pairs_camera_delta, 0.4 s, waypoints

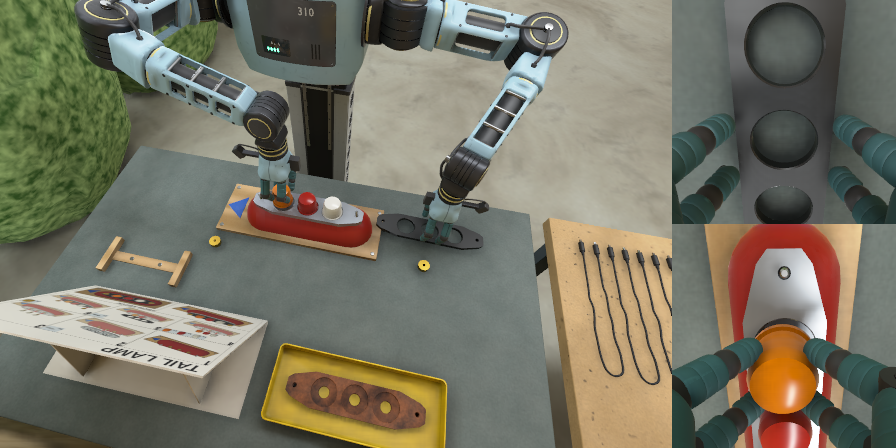R -129 -78 789, -2 53 85, 21 -83 52, 23, tips 19 -20 130, 19 19 130, -19 18 130, -19 -19 130. L 243 6 842, -6 52 85, -21 83 -52, 58, tips 18 37 131, 19 -37 131, -19 -37 131, -19 37 131. Base. Camera 1570, 1 -53 -85

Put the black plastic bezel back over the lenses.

R: position x=+0 y=+2 z=+4 rotation rx=-0.2 ry=+0.2 rz=-0.1 grip=-15 thumb thumb_x=-1 thumb_y=+8 thumb_z=-2 index index_x=+0 index_y=-13 index_z=-4 middle middle_x=+0 middle_y=-11 middle_z=-4 ring ring_x=+0 ring_y=+13 ring_z=-4 | L: position x=+0 y=+0 z=+0 grip=+1 thumb thumb_x=+0 thumb_y=+0 thumb_z=+0 index index_x=+0 index_y=-1 index_z=+0 middle middle_x=+0 middle_y=-1 middle_z=+0 ring ring_x=+0 ring_y=+1 ring_z=+0 | base forward=+0 left=+0 turn_left=+0.0
